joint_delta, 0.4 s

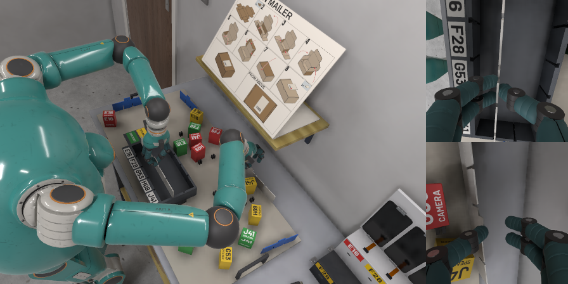R joints 80 50 -70 89 53 -64 60, 639 -156 102, 56 4 -83, 83 6 56, 20, tips 0 -19 145, 12 18 147, -12 18 147. L joints 91 36 -76 114 -92 85 96, 332 4 103, -8 -1 -100, 100 0 -8, 0, tips 0 9 145, 12 -6 146, -12 -6 146. Torso joints 472. Base. Camera 92 -623 990, 40 52 -76, 85 -51 10

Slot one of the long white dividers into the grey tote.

R500500500500500500500499i500500500m500500500 L498493494497494499503500t500490495i500508496m500508496 B500500500
